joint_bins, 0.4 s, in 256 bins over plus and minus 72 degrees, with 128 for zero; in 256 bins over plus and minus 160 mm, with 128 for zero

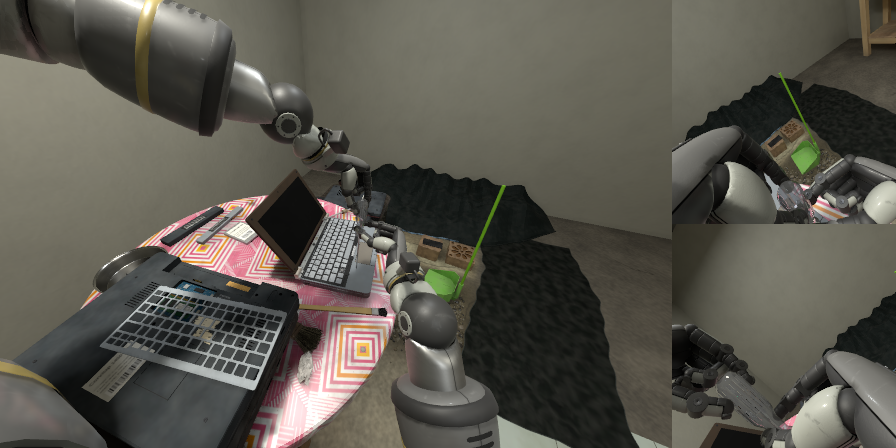R joints 52 -7 -29 114 11 -36 80, 708 126 183, 29 96 0, 96 -29 0, 4, tips 13 27 104, 13 49 105, 6 38 53, -9 36 47, -18 35 43. L joints 4 136 33 115 107 -23 44, 711 134 229, -10 -30 -95, -96 29 0, 9, tips 13 -23 104, 13 -53 106, 5 -37 62, -8 -34 55, -18 -33 50. Torso joints 72. Camera 369 35 461, 72 32 -62, 40 -91 0

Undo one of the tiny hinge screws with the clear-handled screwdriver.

128 128 128 128 128 128 128 0 128 128 128 128 128 128 128 128 128 128 128 128 128 128 128 128 128 128 128 128 128 128 0 129 119 125 130 138 124 128 128 126 128 128 127 129 128 126 128
